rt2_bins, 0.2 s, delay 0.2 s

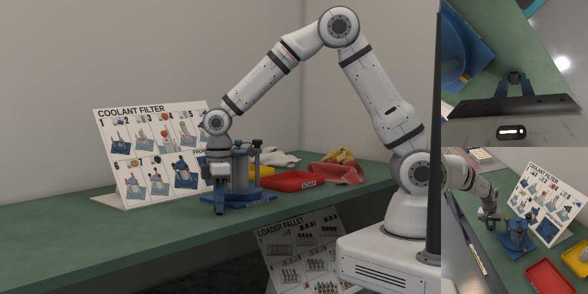R 430 328 21, -1 0 -100, -82 57 1, 25. Camera -603 1277 401, 72 -67 -16, -68 -73 -1

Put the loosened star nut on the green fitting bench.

0 128 128 128 128 128 128 167
